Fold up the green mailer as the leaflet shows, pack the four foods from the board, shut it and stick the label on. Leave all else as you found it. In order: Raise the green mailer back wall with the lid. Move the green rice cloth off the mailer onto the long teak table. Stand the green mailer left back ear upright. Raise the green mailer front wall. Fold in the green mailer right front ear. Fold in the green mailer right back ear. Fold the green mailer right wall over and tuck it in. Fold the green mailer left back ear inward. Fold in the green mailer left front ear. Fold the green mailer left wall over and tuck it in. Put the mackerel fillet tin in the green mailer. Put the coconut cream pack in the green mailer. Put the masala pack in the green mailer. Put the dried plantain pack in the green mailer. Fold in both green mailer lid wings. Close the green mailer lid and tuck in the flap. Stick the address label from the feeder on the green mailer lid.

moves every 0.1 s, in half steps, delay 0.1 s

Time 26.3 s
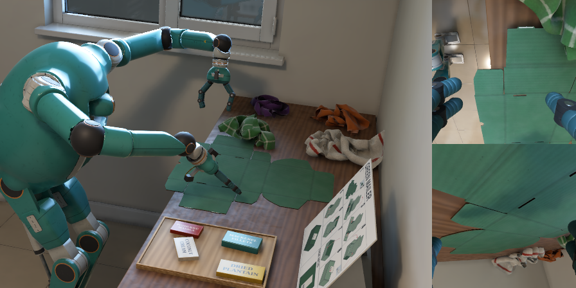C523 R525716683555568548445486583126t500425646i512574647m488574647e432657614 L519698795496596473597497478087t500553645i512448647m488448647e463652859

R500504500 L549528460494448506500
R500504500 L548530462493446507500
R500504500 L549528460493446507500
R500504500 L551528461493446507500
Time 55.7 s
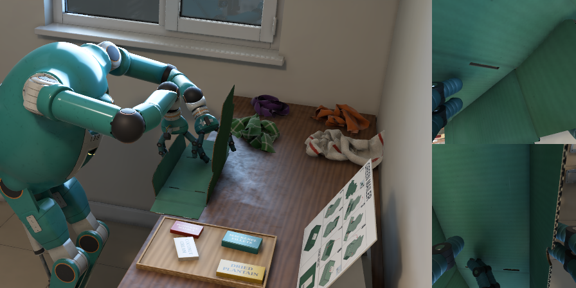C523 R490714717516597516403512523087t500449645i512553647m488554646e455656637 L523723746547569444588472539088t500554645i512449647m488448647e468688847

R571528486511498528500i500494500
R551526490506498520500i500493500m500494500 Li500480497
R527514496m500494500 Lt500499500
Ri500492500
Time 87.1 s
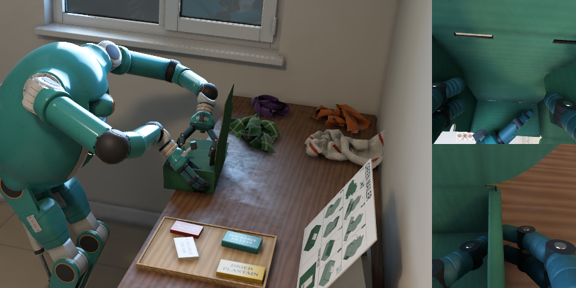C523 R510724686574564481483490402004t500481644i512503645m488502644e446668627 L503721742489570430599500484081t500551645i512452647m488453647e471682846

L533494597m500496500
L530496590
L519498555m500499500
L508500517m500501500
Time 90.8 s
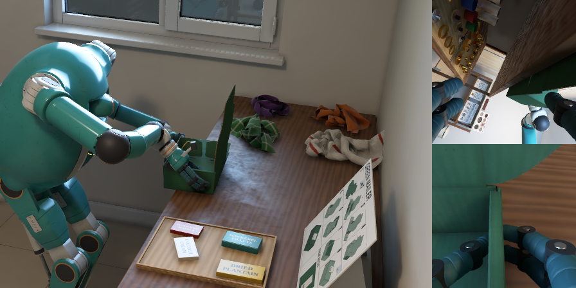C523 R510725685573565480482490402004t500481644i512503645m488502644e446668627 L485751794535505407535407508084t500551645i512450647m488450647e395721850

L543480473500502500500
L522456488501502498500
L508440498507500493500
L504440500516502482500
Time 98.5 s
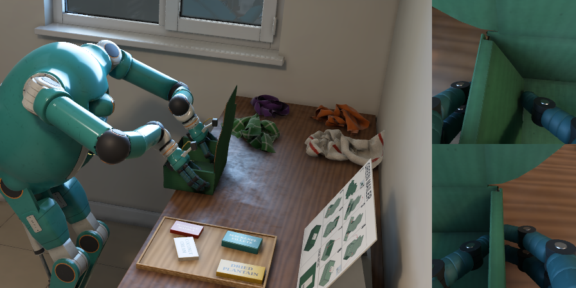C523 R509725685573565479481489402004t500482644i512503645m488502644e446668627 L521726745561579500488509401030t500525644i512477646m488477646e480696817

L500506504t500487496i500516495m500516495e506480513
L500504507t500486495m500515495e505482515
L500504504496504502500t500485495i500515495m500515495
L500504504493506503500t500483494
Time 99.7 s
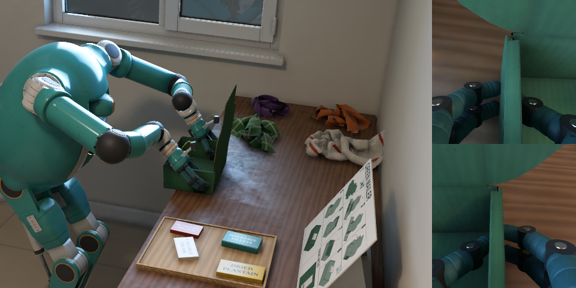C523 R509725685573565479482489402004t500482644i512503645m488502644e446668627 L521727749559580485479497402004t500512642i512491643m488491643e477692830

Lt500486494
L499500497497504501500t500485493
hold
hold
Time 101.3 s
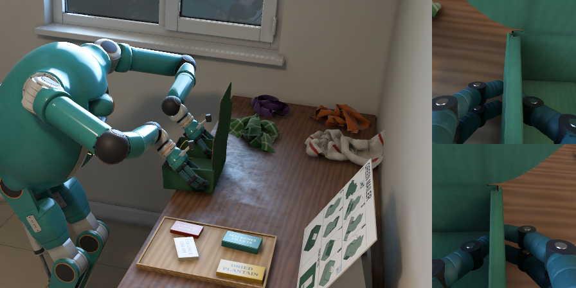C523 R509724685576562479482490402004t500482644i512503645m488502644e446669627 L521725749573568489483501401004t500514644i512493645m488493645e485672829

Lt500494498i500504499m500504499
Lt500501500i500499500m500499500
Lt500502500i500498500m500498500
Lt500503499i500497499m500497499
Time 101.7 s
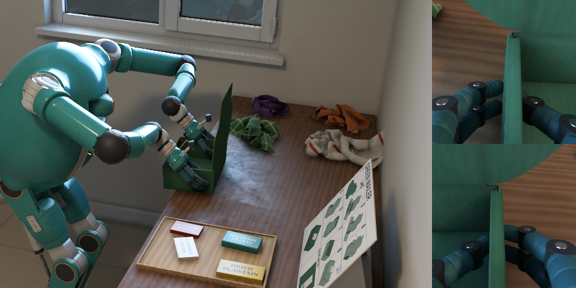C523 R509724685575563479482490402004t500482644i512503645m488502644e446669627 L521724749574567489484502401007t500516645i512492646m488492645e485672828

Lt500503500i500496500m500496500
L499524494504494486500t500503500i500496500
Lt500502500
Lt500501500i500494500m500495501
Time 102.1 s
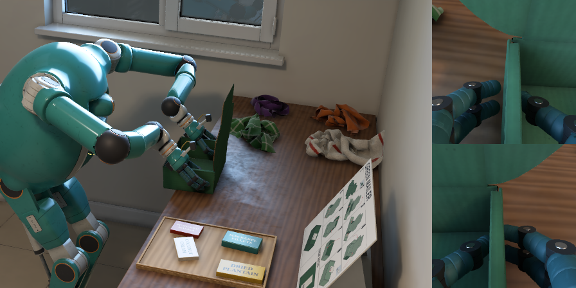C523 R509724685574564480482490402004t500482644i512503645m488502644e446668627 L521724749574566489484502401014t500519645i512488645m488488645e485672828

L496524495t500499500i500494501m500494501
Lt500500501m500494501
Li500497501m500496501
hold
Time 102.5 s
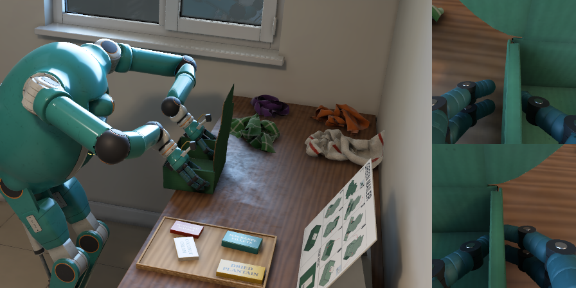C523 R509724685574564480482490402004t500482644i512503645m488502644e446668627 L521724749575566489484502401020t500520645i512483646m488483646e485672828

hold
R501512498496502495500t500511496i500492496m500494497 L499514497502498494500t500508500i500491500m500491500
R500504500498502496500t500501500i500499500m500499500 L499506497501500498500t500517500i500482500m500483500
R500502500498502496500t500499500i500501500m500501500 L501502498502498494500t500524500i500476500m500476500
Rt500498500i500503500m500503500
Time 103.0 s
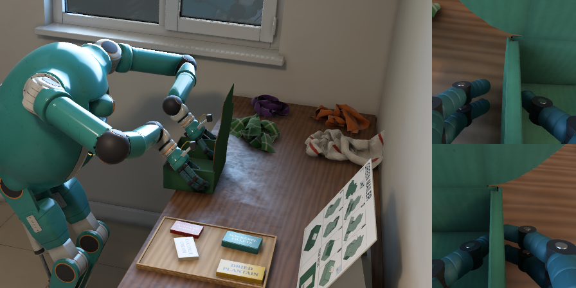C523 R509724685574565480482490402005t500481645i512504645m488503644e446668627 L521724749572568488483501402035t500527646i512475647m488475647e485671829

Rt500497500i500504500m500504500 Li500489500
R502506501500502500500t500492500i500513500m500514501 L503506499501498498500
R510508504507500507500t500481500i500524501m500522502 L513510494501500510500
R518508505516500515500t500476500i500524501m500529502 L524512485500502519500
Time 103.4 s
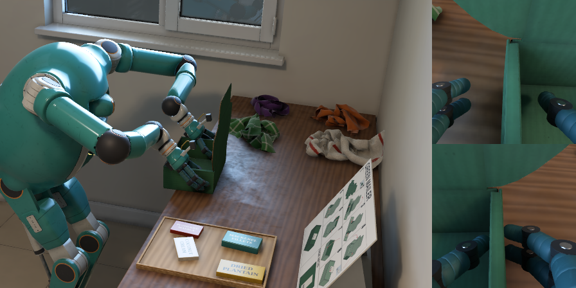C523 R509724685574564479482490402015t500477645i512509645m488508644e446668627 L521724749573567489483502401071t500545646i512457647m488457646e485672829

R526506493516502515500t500479500i500526501m500526501 L531510470500502514500
R528504478512502510500t500489500i500519500m500520500 L532506457
R526504462507502504500t500498500m500512500 L531504451499502502500
R528504449t500502500i500506500 L531502448500502500500
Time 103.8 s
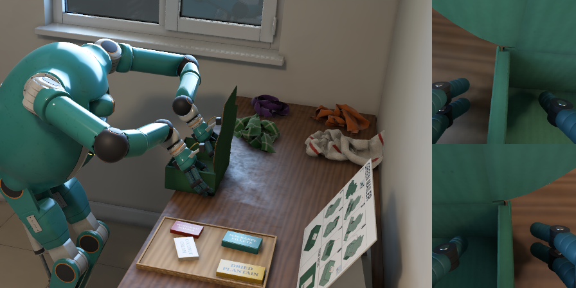C523 R514725684567573486482499402068t500453645i512538647m488538646e445666625 L527726743566574488482500402071t500545646i512457647m488457646e488671823

R529502447500502500500t500503500 L532500449500502500500
R529502447500504500500 L532502449500504500500
R530502446 L533502448m500499500
R528504444500502500500 L531502448500502500500
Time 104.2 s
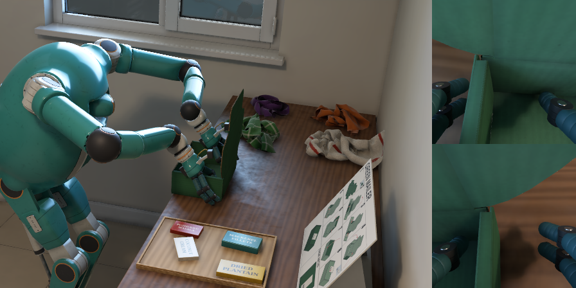C523 R520725673566573486480499402072t500455645i512544647m488544646e441664621 L534726732565575487480500402071t500545646i512457647m488457646e490672813

R528502444500504500500e489488488 L531502448500502500500
R527502451e491488492 L530502453
R517502470 L518502471498502499500
R501496491 L504498490
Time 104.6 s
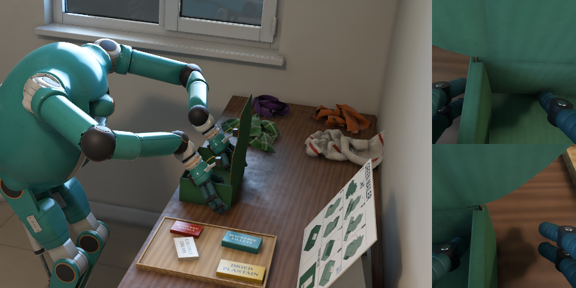C523 R527725661566573484478499403072t500455645i512544647m488544646e438662618 L541726721565575486479500402072t500545646i512457647m488456646e492672802

R478474505501500506500 L480478506501500503500
R460442510502500511500 L463450510503500507500
R448422512504500519500 L455430511505500515500
R442418513507500526500 L451424514506500525500
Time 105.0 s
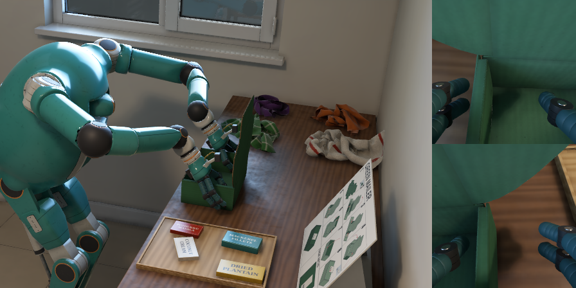C523 R523719661563576485478499403072t500455645i512544647m488544646e436657616 L538720721563576485478500403072t500545646i512457647m488456646e492669802

R436420511506500528500 L450426523507500526500
R427426510506500525500 L450434534507500523500
R417434507504500519500 L451444552504500519500
R411440505504500517500e457452482 L451452566503500514500
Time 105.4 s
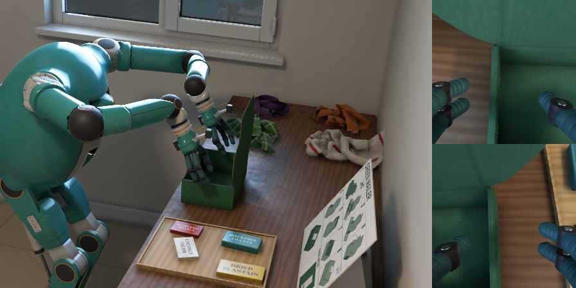C523 R508701663548587489478500403072t500455645i512544647m488544646e430645613 L527704726550586489478500403072t500545646i512457647m488456646e493659806

R410442504504500517500 L451458573504500512500e485466564
R411442502504500517500 L452458576504498512500e481464566
R411440502504500517500 L453456574502498511500
R410444504503500518500 L451460573503500514500
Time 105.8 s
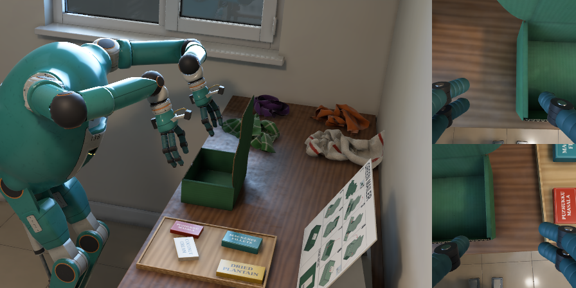C523 R488688664539592491478500403072t500455645i512544647m488544646e420635610 L516694741542590491478500402072t500545646i512457647m488456646e490651820

R410440504502500515500 L451456573504500512500
R415446503502500515500 L453458574502500511500
R447468502 L452458576502500511500
R483490501501500506500 L450458575504500512500
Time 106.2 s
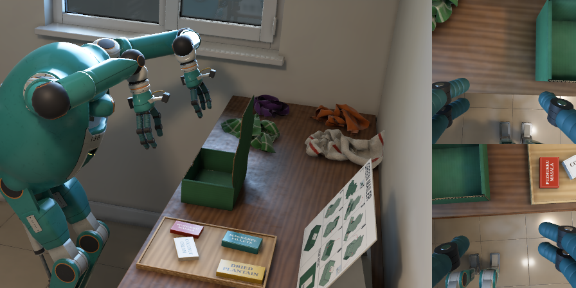C523 R469675665528596493478499403072t500455645i512544647m488544646e410629608 L505684757534594492478500403072t500545646i512457647m488456646e483645835

L453458574503500514500
L457460567502500511500
L473476542502500508500
L490492515
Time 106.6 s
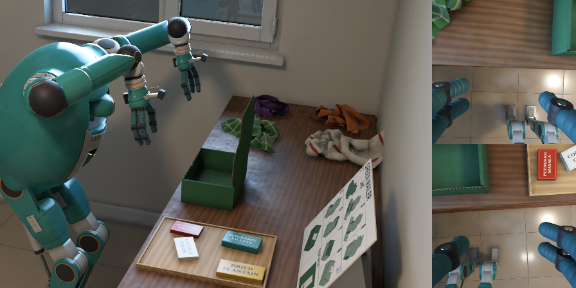C523 R467674665526596493478499403072t500455645i512544647m488544646e409629608 L494675773527596494477500403072t500545646i512457647m488456646e472638848

hold
hold
hold
hold
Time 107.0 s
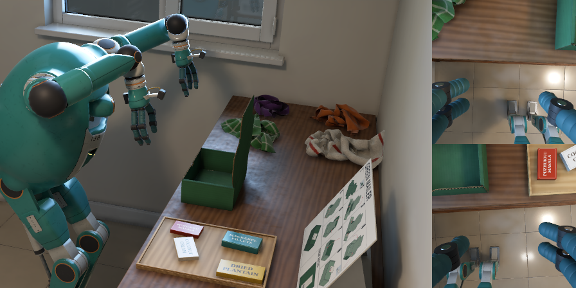C523 R467674665526596493478499403072t500455645i512544647m488544646e409629608 L493674775525597494477500403072t500545646i512457647m488456646e471638850

R499500502
R499498502 L499500502
hold
hold
hold
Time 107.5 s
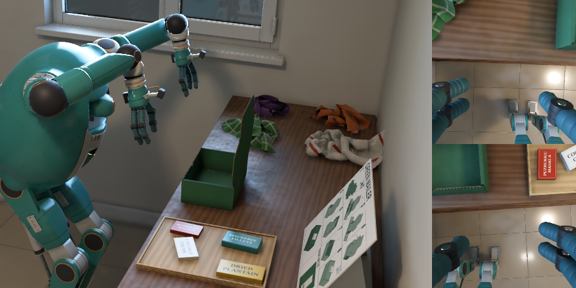C523 R466673665526596493478499403072t500455645i512544647m488544646e409628608 L492674775525597494478500403072t500545646i512457647m488456646e470637850

B501500500
B508497500
L500500500 B520491500
B533484499
B544480499
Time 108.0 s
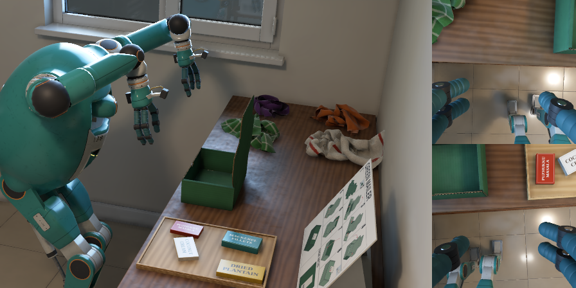C523 R470673662526596493478499403072t500455645i512544647m488544646e413628605 L496674772525597494478500403072t500545646i512457647m488456646e474637848

B550477499
B551477499
B548478498
B541482499
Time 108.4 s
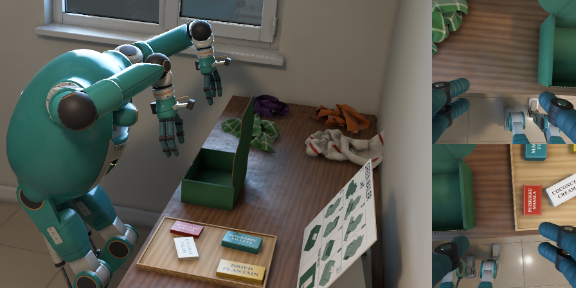C523 R490674646526596493477499403072t500455645i512544647m488544646e431628591 L517674756525597494477500403072t500545646i512457647m488456646e492637833

B529487499
B515493500
hold
hold
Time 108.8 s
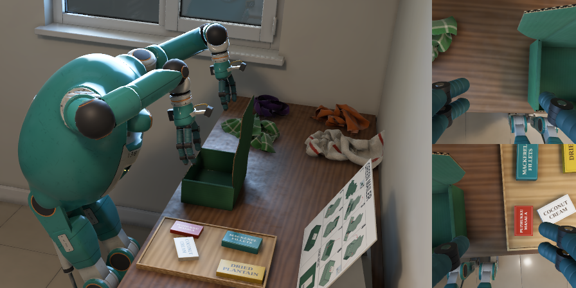C523 R500674638526596494477500403072t500455645i512544647m488544646e442628582 L527674748525597494477500403072t500545646i512457647m488456646e505638824

hold
hold
hold
hold
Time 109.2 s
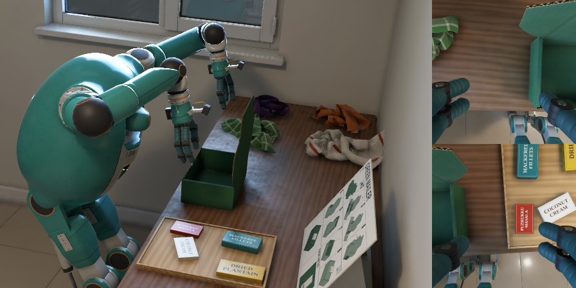C523 R499674639526596493477499403072t500455645i512544647m488544646e442628582 L526674749525597494477500403072t500545646i512457647m488456646e504637824

hold
R528522482501502506500t500499500i500501500m500501500
R560544462502504511500
R571552455502504511500
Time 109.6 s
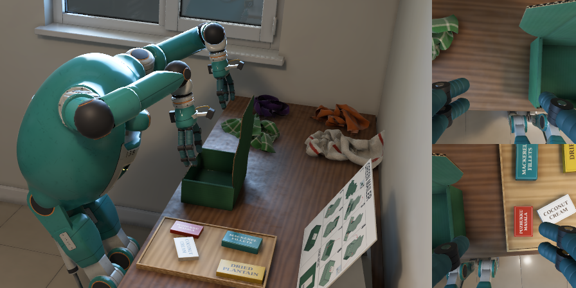C523 R503677636523597494476499403072t500455645i512544647m488544646e443629582 L526674749525597494477500403072t500545646i512457647m488456646e504637824

R571550455501502510500i500501500
R568550456501502510500
R567550458504504509500
R570552457504504509500e541522514
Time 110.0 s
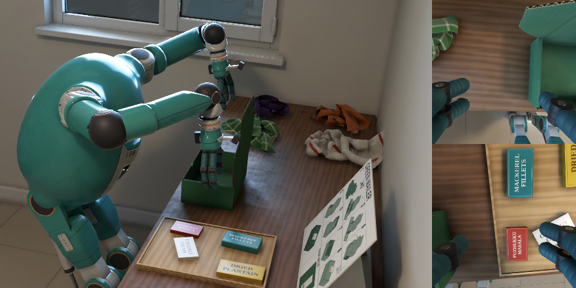C523 R519688627514599495474499403073t500454645i512545647m488544646e451636583 L526674749525597494477500403072t500545646i512457647m488456646e504637824

R570550457501504510500
R568550456501504510500
R568552456501504510500
R570550457502502508500
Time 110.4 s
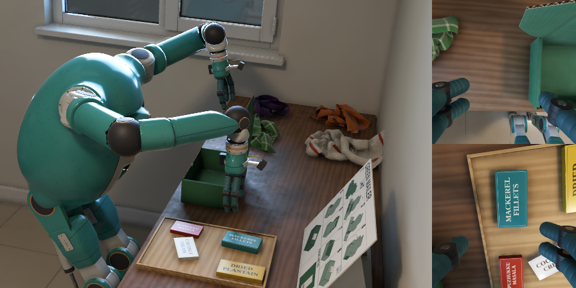C523 R533700617505600497471498404073t500454645i512545647m488544646e461642587 L526674749525597494477500403072t500545646i512457647m488456646e504637824

R564546460502502508500
R538528477501502506500
R513508494
hold
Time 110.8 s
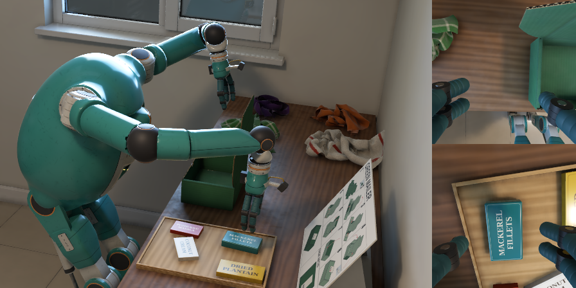C523 R544708610499600499470498405073t500454645i512545647m488544646e472648593 L526674749525597494477500403072t500545646i512457647m488456646e504637824

hold
R488522504498500499500
R475546506
R472554506
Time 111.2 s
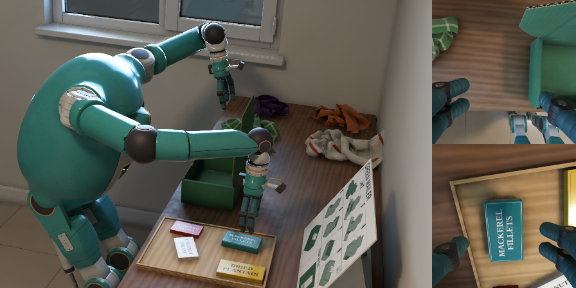C523 R542711611499600498470498405073t500454645i512545647m488544646e471649593 L526674749525597494477500403072t500545646i512457647m488456646e504637824

R477550507
R485544505
R494538501
R500534500
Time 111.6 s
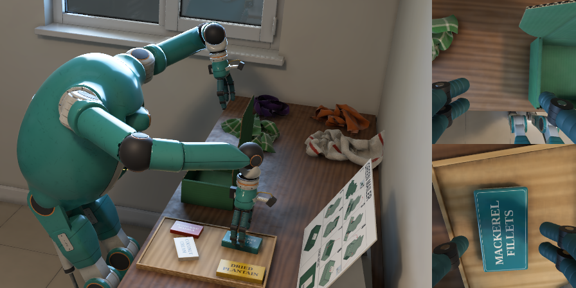C523 R538722612499600498470498405073t500454645i512545647m488544646e468653590 L526674749525597494477500403072t500545646i512457647m488456646e504637824

R500530500
R500518500
hold
hold
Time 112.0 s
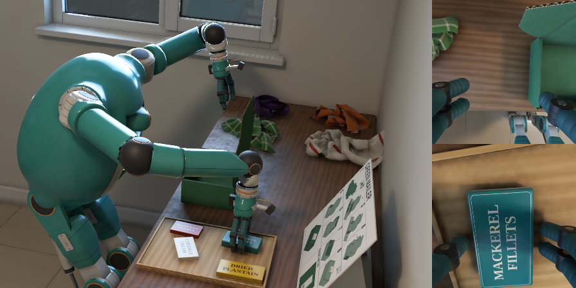C523 R538727612499600498470498405073t500454645i512545647m488544646e468656590 L526674749525597494477500403072t500545646i512457647m488456646e504637824

hold
Rt500509500i500492500m500491500
Rt500512500i500488500m500488500
Rt500512500i500488500m500488500
Rt500502500i500499500m500499500
Rt500505499i500497499m500496499
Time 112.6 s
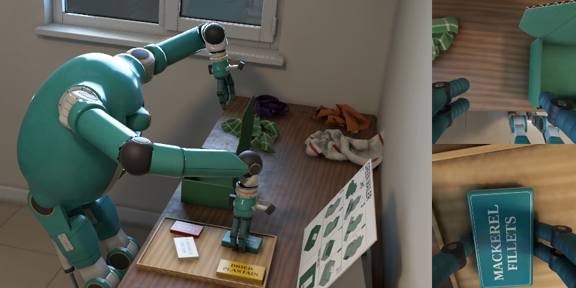C523 R538727612499600498470498405055t500463645i512536647m488536647e468656590 L526674749525597494477500403072t500545646i512457647m488456646e504637824

Rt500511498i500493499m500492499
Rt500514497i500490498m500489498
hold
Rt500515497i500488498m500488498
hold
hold
Rm500488498
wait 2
R499486502
R495462504
R490436508
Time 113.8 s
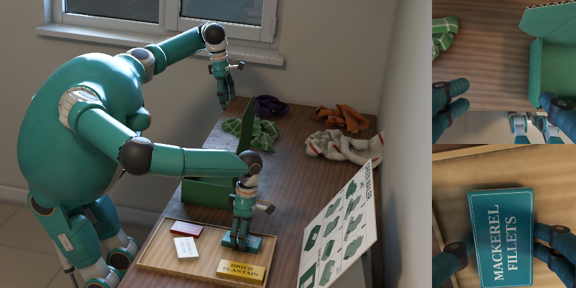C523 R538726612499600498470498405053t500465645i512535646m488535646e468655590 L526674749525597494477500403072t500545646i512457647m488456646e504637824

R481414514e484452492
R471412524
R460424534500498500500
R446442544499498497500
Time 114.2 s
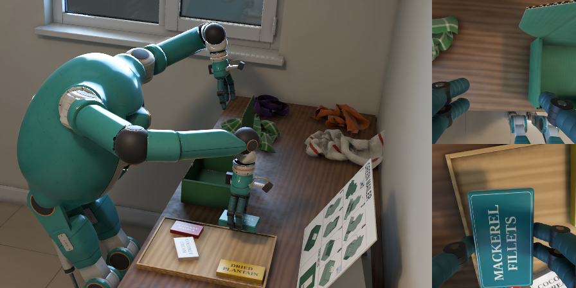C523 R534709615500600498470498405053t500465645i512535646m488535646e464646588 L526674749525597494477500403072t500545646i512457647m488456646e504637824

R432460554499498494500
R424474560498496492500
R421480564499496494500
R431482567499496494500
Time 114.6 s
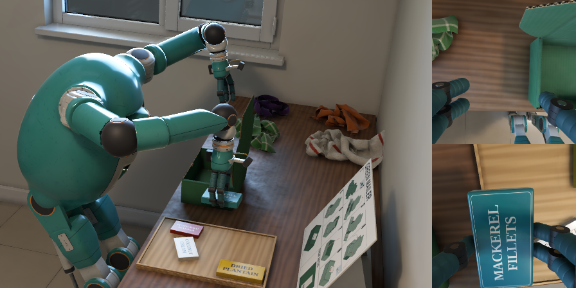C523 R520699626505600496472498404053t500465645i512535646m488535646e456641584 L526674749525597494477500403072t500545646i512457647m488456646e504637824

R445486572
R464490579499498497500e528490516
R483494586501496498500e550492529
R500498593e569496544
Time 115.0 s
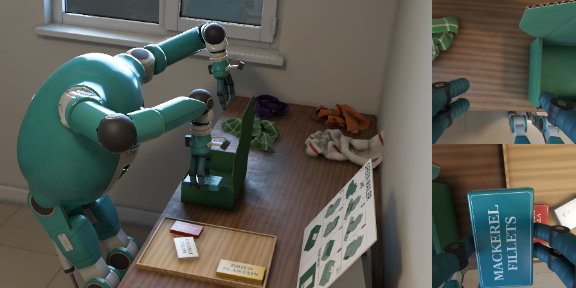C523 R507696642509599495474497403053t500465645i512535646m488535646e457638585 L526674749525597494477500403072t500545646i512457647m488456646e504637824

R514502597
R523504598500498500500
R526504600500498500500
R528506601502498501500
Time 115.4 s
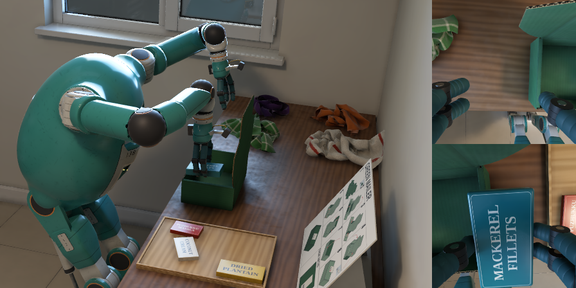C523 R510696663509599495476497403053t500465645i512535646m488535646e474639598 L526674749525597494477500403072t500545646i512457647m488456646e504638824

R526504600502498501500
R526504600
R526504600500498500500e549498591
R526506600500496500500e541496592
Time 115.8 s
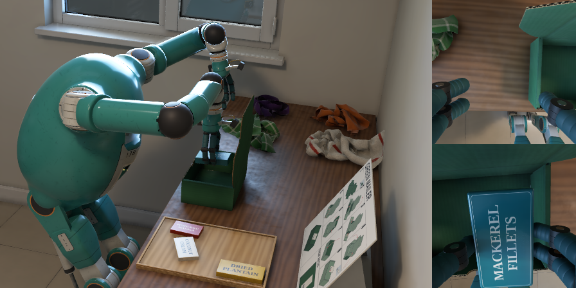C523 R516698686508600495477497403053t500465645i512535646m488535646e490640617 L526674749525597494477500403072t500545646i512457647m488456646e504638824

R526504600
R520504577
R508502536
R501498506503500499500
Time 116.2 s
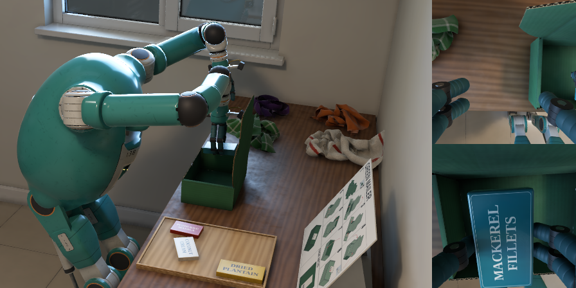C523 R521699706508600495479497402053t500465645i512535646m488535646e497640636 L526674749525597494477500403072t500545646i512457647m488456646e504637824

hold
hold
R500500500
R500506500
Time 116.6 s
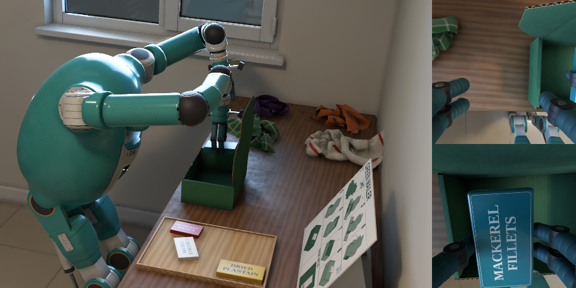C523 R522699707508600496479498402053t500465645i512535646m488535646e497640637 L526674749525597494477500403072t500545646i512457647m488456646e504637824

R501536498
R501570498
R500586500
R499584502
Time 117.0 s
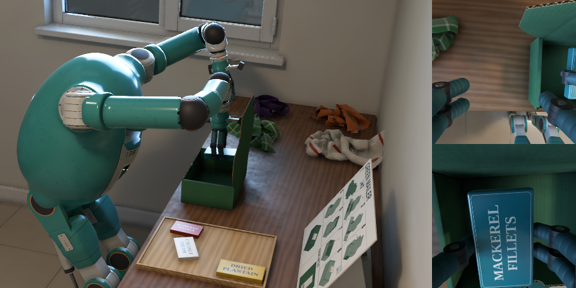C523 R522707707508600496479498402053t500465645i512535646m488535646e498645637 L526674749525597494477500403072t500545646i512457647m488456646e504637824

R498572499
R499558497
R500544500
R500532500
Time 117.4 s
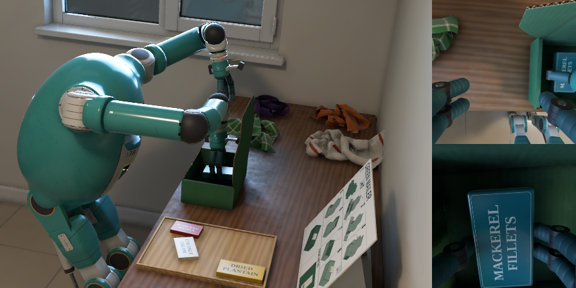C523 R522723707508600496479498402053t500465645i512535646m488535646e499654637 L526674749525597494477500403072t500545646i512457647m488456646e504637824

R500516500
hold
R500500500
hold
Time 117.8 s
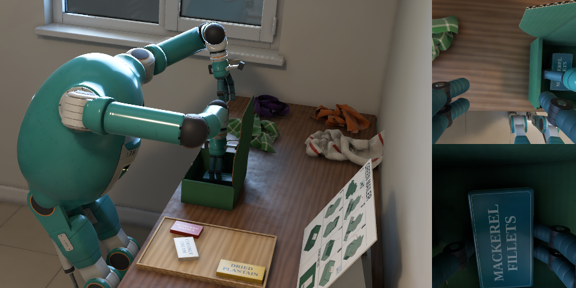C523 R522728707508600496479498402053t500465645i512535646m488535646e499657637 L526674749525597494477500403072t500545646i512457647m488456646e504637824

Rt500511498i500492499m500491499
R500500500t500504500i500497500m500497500
Rt500499500i500501500m500501500
Rt500498500i500502500m500502500
Rt500497500i500503500m500503500
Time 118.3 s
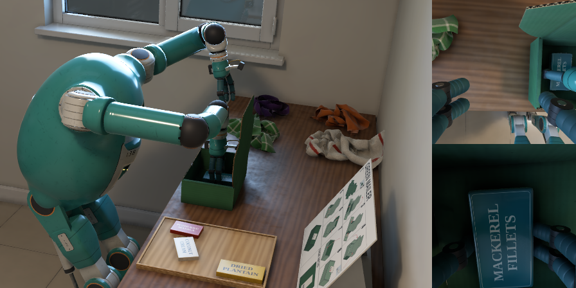C523 R522728707508600496479498402056t500463645i512536647m488536646e499657637 L526674749525597494477500403072t500545646i512457647m488456646e504637824

Rt500496500i500504500m500504500
Rt500493500i500507500m500507500
hold
hold
